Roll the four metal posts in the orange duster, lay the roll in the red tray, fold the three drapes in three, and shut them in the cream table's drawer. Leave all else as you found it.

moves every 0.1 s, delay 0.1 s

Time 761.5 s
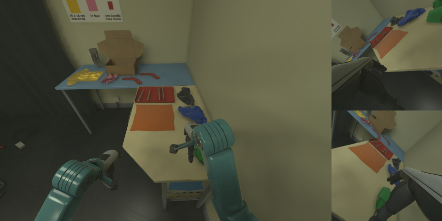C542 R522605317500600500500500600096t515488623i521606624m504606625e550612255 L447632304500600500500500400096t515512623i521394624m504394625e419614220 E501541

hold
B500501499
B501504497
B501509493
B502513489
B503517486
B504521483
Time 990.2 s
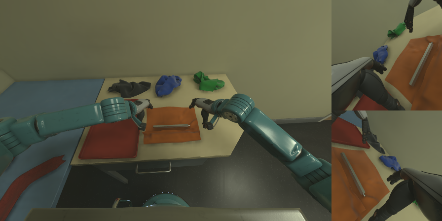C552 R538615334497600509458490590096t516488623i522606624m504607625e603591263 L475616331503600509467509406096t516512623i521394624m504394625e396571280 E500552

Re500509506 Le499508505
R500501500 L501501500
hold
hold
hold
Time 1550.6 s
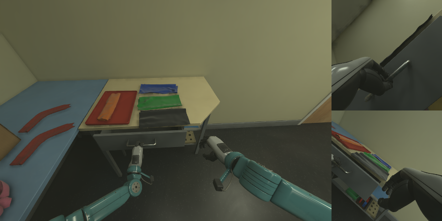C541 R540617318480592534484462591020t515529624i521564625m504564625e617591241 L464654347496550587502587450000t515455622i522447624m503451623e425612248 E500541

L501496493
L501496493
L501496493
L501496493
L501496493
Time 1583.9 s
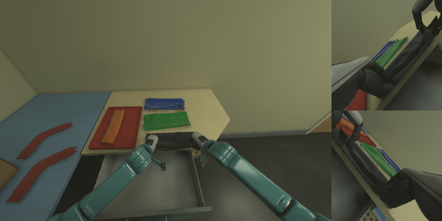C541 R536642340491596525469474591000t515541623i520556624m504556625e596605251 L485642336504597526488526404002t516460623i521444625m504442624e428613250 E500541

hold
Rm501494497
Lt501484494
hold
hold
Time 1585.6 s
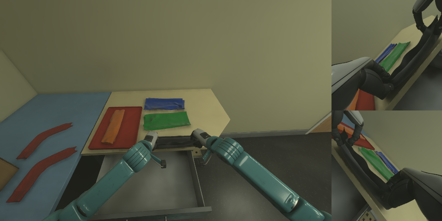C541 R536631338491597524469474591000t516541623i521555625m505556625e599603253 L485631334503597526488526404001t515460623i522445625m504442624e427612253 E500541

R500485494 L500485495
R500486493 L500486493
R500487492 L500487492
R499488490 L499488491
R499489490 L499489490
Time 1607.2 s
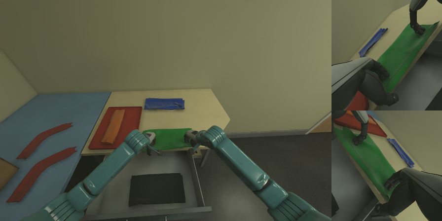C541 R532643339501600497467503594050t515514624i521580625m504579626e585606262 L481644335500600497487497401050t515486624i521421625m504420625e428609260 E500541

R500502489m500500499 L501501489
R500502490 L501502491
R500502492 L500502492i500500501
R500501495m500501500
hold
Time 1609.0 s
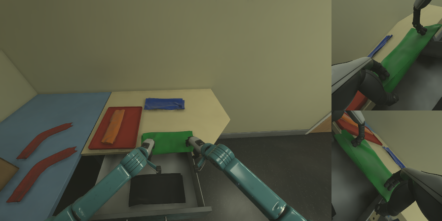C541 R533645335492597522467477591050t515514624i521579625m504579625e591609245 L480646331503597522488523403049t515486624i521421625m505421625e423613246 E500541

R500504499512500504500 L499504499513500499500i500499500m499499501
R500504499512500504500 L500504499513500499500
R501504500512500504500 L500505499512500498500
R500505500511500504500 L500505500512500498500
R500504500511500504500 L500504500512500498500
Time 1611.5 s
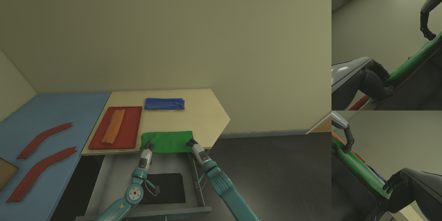C541 R532647338477573564476432569024t516528623i521566625m504568625e578616226 L480648336511563577492578438018t516466621i521434624m504431624e427617231 E500541

Rt499496501i500502500m500501500 Li500490502
Rt500504500i500497500m500499500 Li500497500
Rt500498501i500502501m500501501 Li500501500
Rt500505499i500498500m500498500
Rt501509498i500495499m500496499
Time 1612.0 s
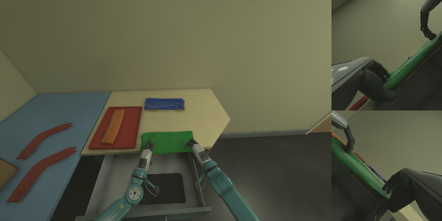C541 R532647338477573564476432569023t515528624i521566625m504567625e578616226 L480649336510563577492578437038t515479624i521426626m504427625e427617231 E500541

Rt500508498i500495499
Rt500502500i500498500m500498500
hold
Rt500497501i500501500
hold
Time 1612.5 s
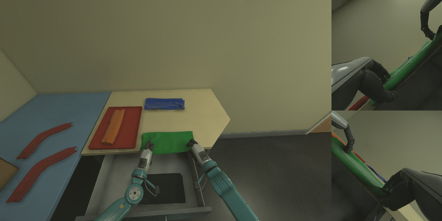C541 R532647338477573564476432569015t516533623i521563625m504564625e578616226 L480649336511563577492578437038t515480624i521427626m504427625e427617231 E500541

Ri500501500
Rt500499500
Rt500499500
hold
Rt500499500
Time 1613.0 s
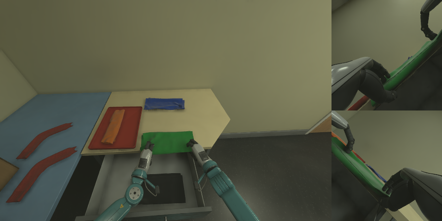C541 R532647338477573564476432569018t515531624i521564625m504564625e578616226 L480649336511563577492578437038t515480624i521427626m504427625e427617231 E500541

R500500500499500500500t500501500i500499500 L500500500499500500500t500497500i500504500m500503500
R500498501496500499500t500507498i500496499m500497499 L500498501495500501500t500495500i500506500m500505500
R499497502493500497500t501514496i500491498m500495498 L500496501491500501500i500506500e504501494
R499496502490500497500t501517495i500490497m500494498 L500494501489499502500t500496500i500506500m500505500e503500497
R499496502489500496500 L500494502488499502500t500496500m500505500
R499497502489500496500i500493498m500496499 L501494502488500502500t500496500
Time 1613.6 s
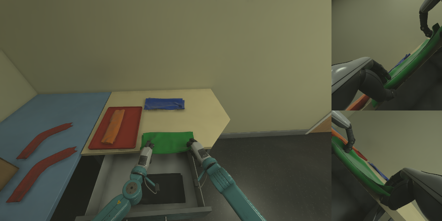C541 R532646339481582554473443577002t517542621i521558623m504559623e585614232 L480647336508574566491567426025t515474624i521435626m504434625e429617229 E500541

R499497502489500496500t500508497i499493498 L500495502488501502500t500497499i500504499m500501499
R499496502490500496500t500507497 L500496501488501502500t501489498i500509498m500503499
R500497502491499497500t500506498i499494498m500497500 L500497501489500502500t501483495i499513496m500506498
R500498501t500504499i500496499m500498500 L501498500t501486496m500505499
R500499500498500500500t500501500i500497499m500499500 L500499500498500500500t500493497i500506498m500504499
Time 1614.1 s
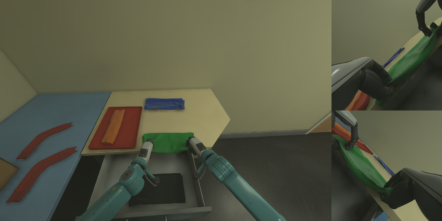C541 R532644339486590540469457585002t516541621i520558624m504558624e590611241 L480645336506585552489552416005t516462622i521444623m504439624e425616236 E500541

Rt500499501i500499500 L500501499t500499500i500502500m500501500
Rt499498501m500500501 Lt500502501i500501501m500499501
Rt499497501i500501501m500501501 Lt500503501i500500501
Rt499497501 Lt500503501
hold
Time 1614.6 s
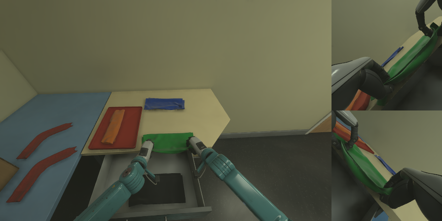C541 R531644339485591540470458585005t516538623i520558624m504559625e589611241 L480645336507586551489552415007t516464623i521444625m504440624e424616236 E500541

Rt500498501 L500501501t499502501i500499500
Ri501501500
Lt500502501
Rt500499500 Lm500500501
Li500499501
hold
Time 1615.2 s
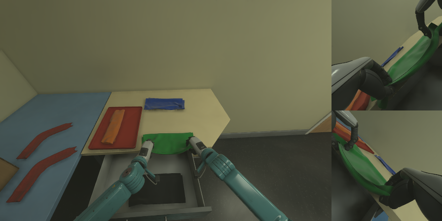C541 R532644339485591540470458585009t515535624i521560625m504559625e589611241 L480646336507586551489552415011t515468624i521443625m504440625e425616237 E500541

R500499501499500499500t500504499i499497500m500498500 L500499501497500500500t500495499i500503500m500502500
R500497502496500498500t501511497i499493498m500496499 L500497502493500501500t501488496i500508497m500504498
R499496503494500498500t502518494i499489496m500494498 L500495503490500502500t501481494i499512495m500507497
R499496503493500498500t502516494i500490496 L501494503488500502500i499511495
R500496503493500497500i500491497m500495498 L501494502488500501500t501486495
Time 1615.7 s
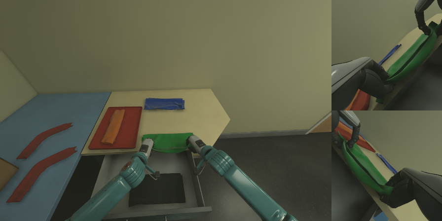C541 R531643340489594532468467589001t516540623i521556624m504557625e590610245 L480644337505593538488538408002t515461623i520445624m504443624e424614243 E500541

R500496502493500497500 L501494502489500501500
R499497501495500498500t501514494 L501495502492500501500i500511496m501504498
Rt501515494i499490496 L501498501496500501500
Rm500495498 Lm500504499
Lt501486495
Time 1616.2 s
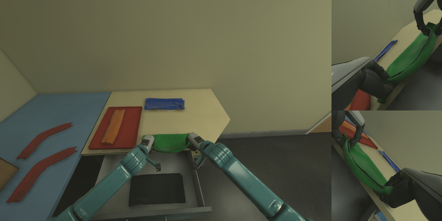C541 R531642340491596526468472590001t516540623i521556624m504556624e590609249 L481642337504596529488529405001t516461623i521445625m504444624e424613248 E500541

Li500512496m500505499
hold
Rm501495498 Lt501485494
Lt501484494i498512495m500505498
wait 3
R500498500 L499498500i500513495
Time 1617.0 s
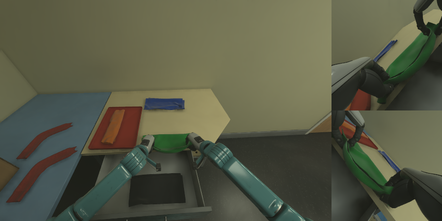C541 R531642340491596526468472590001t516540623i521556624m504556624e590609249 L481642337504596529488529405001t516461623i520446625m504445625e424613248 E500541

R501496499 L499496499
R501493499 L500493499
R501491498 L501490498t501483494m501505498
R500487498 L501486497
R500485497500501500500 L500485497499500500500
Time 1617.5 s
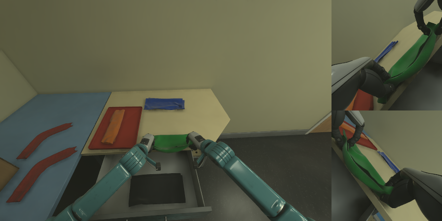C541 R531637339491596526468472590001t516540623i521556624m504556624e591608250 L481637336504596529488529405001t517462624i522446625m505445625e424613248 E500541

R501484497 L500484497m500506497
R501485497 L500484496t501482493
R500485497 L501485496
R500485497 L501485496
R501486495499501500500 L501485495499500500500e498498506
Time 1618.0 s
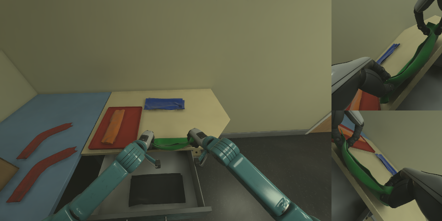C541 R532630337491596526468472591001t516540623i521556624m504556624e592608251 L481630334504596528488528405001t517461624i523446625m504445625e424612250 E500541

R501486494 L500486493
R501487492 L500487492
R501488491499500500500 L500488491499500501500
R500489490 L500489490
R499490490e505498501 L500490490499500500500
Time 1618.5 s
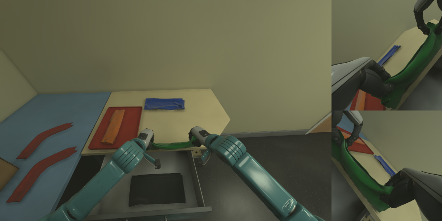C541 R532623333491596525469473591001t516540623i521556624m504556624e593607251 L481623329503596527488527404001t517461624i523446625m504445625e424612251 E500541

R497493489499500500500e504499499 L498493489
R496496489 L496496489499501500500
R494501488 L494501489
R493504488500501500500 L493505489
R492507490 L492507490500501500500
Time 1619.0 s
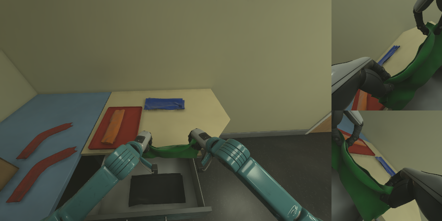C541 R530622326491597525470474592001t516540623i521556624m504556624e593608248 L478622323504597526487526404001t517461624i522446625m504445625e421612247 E500541

R491508492500501500500 L491508491
R491510494 L491510494501501500500
R492512496501501500500 L492512496
R492513498 L493513498501500500500
R492514500501500500500 L493514500501500500500
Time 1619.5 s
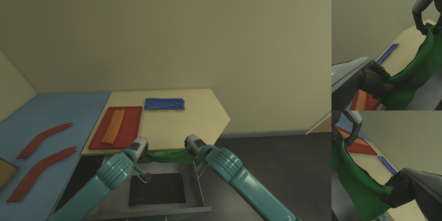C541 R525627324492596526471473592001t516540623i521556624m504556624e589610244 L474627320504596527486527405001t517461624i523446625m504445625e415612241 E500541

R493515501501500500500 L492514501501501500500
R493514500502500501500 L492514501501501500500
R492513500 L492514500502500500500
R493514500501501500500 L493514500502500499500
R493514501501501500500 L493514501
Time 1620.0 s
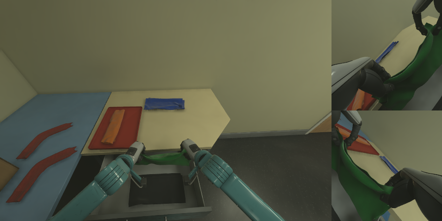C541 R521635324491596528472471591001t516540623i521556624m504556625e586612241 L470635321505596529485529406001t517461624i523446625m504445625e411611236 E500541

R493514501 L493515501501501500500
R494515501502500501500 L494515501
R496515501 L496515501502500500500
R498515502 L497515502
R499515503501500500500 L499515503e499500498
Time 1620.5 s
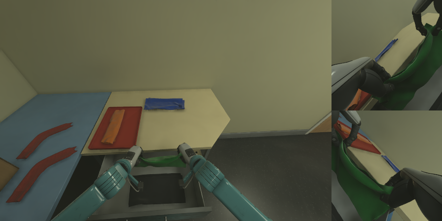C541 R519643325491595530472469591001t516540623i521556624m504556625e583614239 L468643322505595531484532406001t517461624i523446625m504445625e409611232 E500541

R499516503502500500500 L499515503501500499500e500500499
R500515503 L499515503502500499500e501501497
R500514502501500501500 L500514502
R500512502 L500512502501500500500
R500508502501500500500 L500509501
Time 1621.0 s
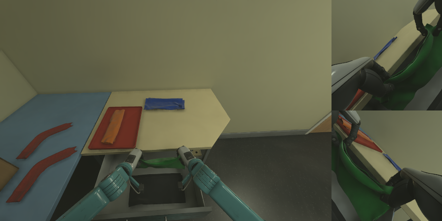C541 R519650327490594532473467590001t516540623i521556624m504556625e581614237 L467650323506594533485534407001t517461624i523446625m504445625e410611231 E500541

R500505501 L500505501
hold
hold
L500500500
hold
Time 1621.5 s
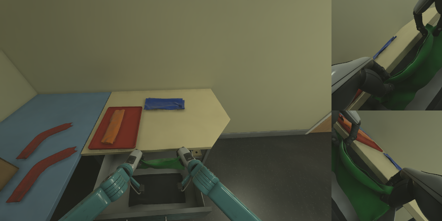C541 R519652327490594532473466590001t516540623i521556624m504556625e581615237 L467652323506594533485534407001t517461624i523446625m504445625e411612231 E500541

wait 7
R500502500 L500502500
R500504500 L500505500
R500507499 L500509499
R500508499 L500512498
R500509498 L500512498
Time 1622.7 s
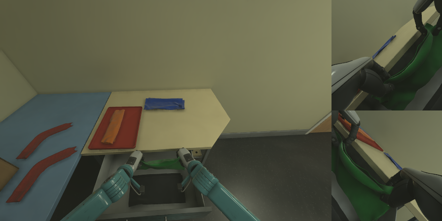C541 R519654327490594532473466590001t516540623i521556624m504556625e580615236 L467655323506594533485534407001t517461624i523446625m504445625e412612230 E500541

R500510498500501500500 L500512499501500500500
R499510499 L500512499
R499510499 L500513499
R500509499e500500499 L500512499
R500509498e500500499 L500512498
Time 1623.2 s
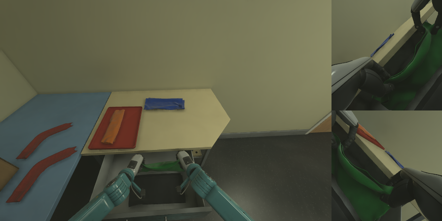C541 R518659326490594533473466590001t516540623i521556624m504556625e579615235 L468662322506594534485535407001t517461624i523446625m504445625e414613228 E500541

R500508496e500500497 L500511497
R500508494499500500500 L500509496499501501500
R501508493498500500500 L500508493498500501500
R501508491498500499500 L500507492497500500500
R500507490498500499500 L500506492497500500500
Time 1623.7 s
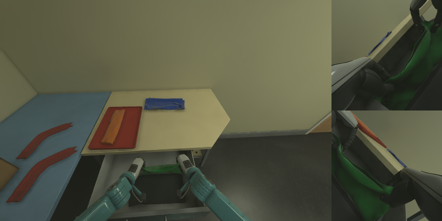C541 R519664322491595530473468591001t516540623i521556624m504556625e579616233 L467667319505595531484531406001t517461624i523446625m504445625e415613227 E500541

R499507490497500499500 L500506492497500501500
R500507491497500499500 L501506491497500501500
R501506490497500499500 L501505491497500501500
R501506490496500499500 L501505491496500501500
R500507490496500499500 L501506491496500500500
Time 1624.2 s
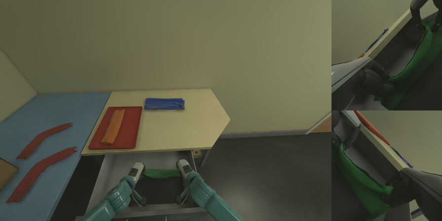C541 R519668317493597525473474593001t516540623i521556624m504556625e579616230 L468670314504597525484525405001t517461624i523446625m504445625e415613225 E500541

R500507490496500499500 L500505491496500500500
R500506490496500499500 L500505491496500501500
R500506490496500499500 L500505491496500501500
R500506490495500499500 L501506491495500501500
R500506490495500498500 L500506491495500501500
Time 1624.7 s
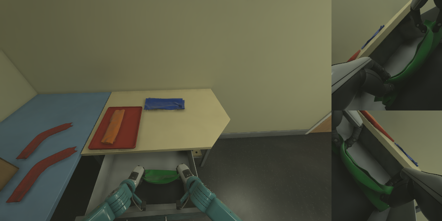C541 R519671311495598517472483594001t516540623i521556624m504556624e579616229 L468673309503598517484518403001t517461624i523446625m504446625e414613225 E500541

R500506491494500498500 L501505491495500501500e496499503
R500507490494500498500 L501505491495500501500
R500506491494500498500 L500505492495500501500
R500506491493500498500 L500505491495500501500
R500506491493500498500 L501505491495500501500
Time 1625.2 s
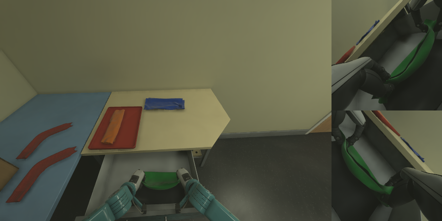C541 R519674306498600507472493596001t516540623i521556624m504555624e579616229 L468675304501600510484510402001t517462624i523446625m504446625e413613225 E500541

R500507491493500498500 L501505492494500501500
R500507491493500499500 L501505492494500501500
R500508491493500498500 L500506493493500501500
R500508492494500498500 L500507494493500501500
R500509495494500498500 L500508496494500501500
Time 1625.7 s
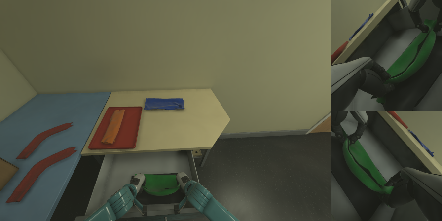C541 R519678301502600495472506596001t516540623i521556624m504555624e578616231 L469679300499600498484498401001t517462624i523446625m504446625e414613227 E500541

R501510497495500499500 L500509498495500501500
R500509499496500499500 L500509500496500501500
R500506501 L500507501497500500500
R500504501
hold
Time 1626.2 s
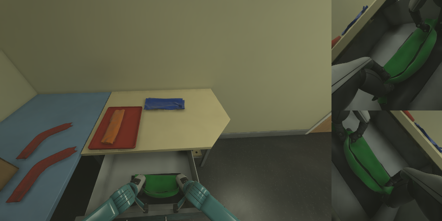C541 R520682300503599489472512595001t516540623i521556624m504555624e577616233 L468682299499600492484492402001t517462624i522446625m504446624e415613229 E500541

R500500500
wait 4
Lm500505498
R500500500499500500500t501510496i500494498m500499499 L500500499499500501500t500488496i498508497m500501499
Rt500497500i500503500m500506500 Lt499501499i498496499m500494500
R500500499499500500500t499488501i500510501m500511501 L501500500498500500500t499510501i499488500m500488501
Rt499486501i500512501m500511501 L500500500498500500500t499513501i500487500m500488501
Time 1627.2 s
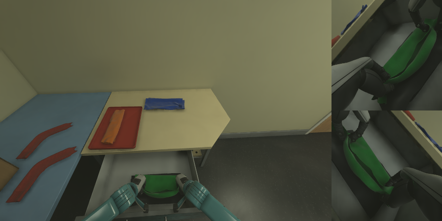C541 R520682300503599488472513595003t516539623i521557624m504558624e576616233 L468682299498600491484490402003t516462623i521444625m504443624e415613230 E500541

R500500499499500499500 L500500500498500501500t499512501i500489501
Ri500504500 L500500499497500501500t499506500i500495500m500497500
R499499499498500500500 L501500499497500500500i500499500
R499500497497500499500 L501500498496500500500
R499500496496500499500 L501501496495500501500
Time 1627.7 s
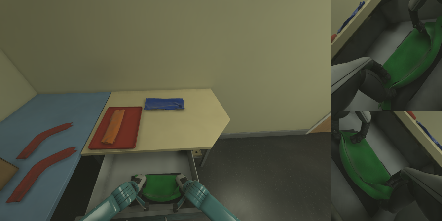C541 R519682299504599485472515595027t515526624i521568625m504568625e576616233 L469682299497599486484485402027t515474624i521432625m504433625e416614231 E500541

R499501495494500498500 L501501495494500501500
R498501495494500498500 L501501494494500501500t500499500
R498501495494500498500e498499507 L501501494494500501500
R498501494494500499500 L501501494495500501500
R499501494495500499500 L501500494495500501500
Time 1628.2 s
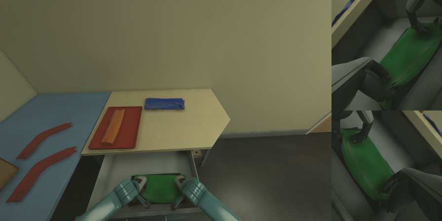C541 R519683296507597476473525593027t515526624i521568625m504568625e574616236 L469683295496597475484475405026t515474624i521433625m504433625e417614233 E500541

R499500494496500499500 L501500494495500501500
R499500494496500499500 L501500494496500501500
R499500494496500499500 L501500494496500501500
R499500494496500499500 L501500494496500501500
R499499494496500499500 L501500495496500501500
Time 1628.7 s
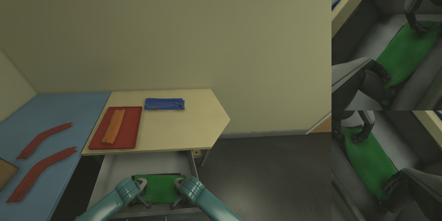C541 R518683293509594468473533590027t515526624i521568625m504568625e573616237 L470683292494594468485467407026t515473624i521433625m504433625e418614234 E500541

R499500494496500498500 L501500494496500500500
R499500494496500498500 L501499494496500500500
R500497495497500499500 L500496495497500501500
R500492496 L500492497
R502487498501500501500 L499487498501500500500
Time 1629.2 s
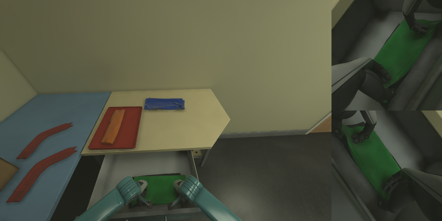C541 R518682289511592462474539588027t515526624i521568625m504568625e573616237 L470682289493592462485461409026t515473624i521433625m504433625e418614234 E500541

R502482500503500501500 L497483500503500499500
R503480501503500501500 L497480501504500499500
R502479502504500501500 L498479501504500499500e490497499
R502479502504500501500 L498480502504500500500
R502480504505500501500 L498480505505500499500
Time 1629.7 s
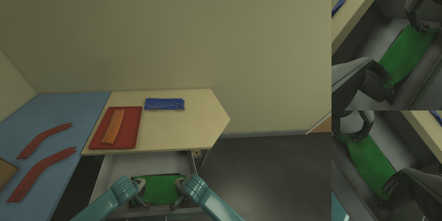C541 R519672290509594468473533590027t515526624i521568625m504568625e576616235 L469672289494594467485467407026t515473624i521433625m504433625e413613233 E500541

R503480509506500502500 L497479509506500499500
R503479513508500502500 L498478513508500499500
R503478516508500502500 L498478516509500499500
R503478517509500502500 L497478516509500498500
R503478517509500503500 L497479516509500498500
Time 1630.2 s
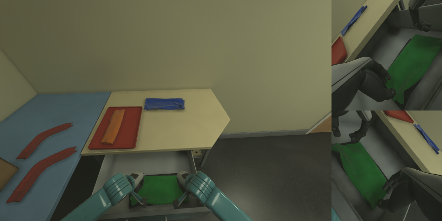C541 R520660296506598480472521594027t515526624i521568625m504568625e580615235 L468661296496598481484480403026t515473624i521433625m504433625e410611233 E500541

R503479516509500503500 L497479517509500498500
R503479517509500502500 L497478517509500499500
R503479517508500502500 L497479516508500499500
R502483513507500502500 L498484513507500499500
R501488509505500502500e505497504 L499488510505500499500
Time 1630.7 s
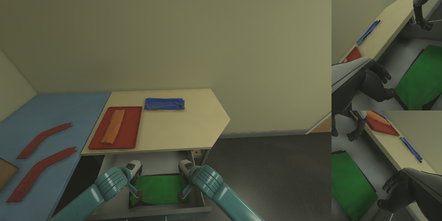C541 R522649306501600496472504596027t515526624i521568625m504568625e582614237 L466649305499600496484496401026t515473624i521433625m504433625e408610235 E500541

R501494505 L499493505503500499500
R501498502501500500500
hold
hold
R500498502 L501498502
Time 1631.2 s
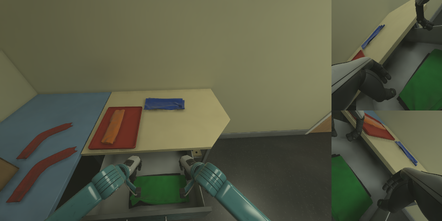C541 R522647308500600500472500596027t515526624i521568625m504568625e583614238 L466647307500600500484500401026t515473624i521433625m504433625e407610235 E500541

R501494504501501500500 L502494505501500500500
R502489509502501501500 L503489509502500500500
R502484513504502501500 L504484513503500500500
R503479517505502501500 L505479517504500499500
R504477519505502501500 L505477520505500499500
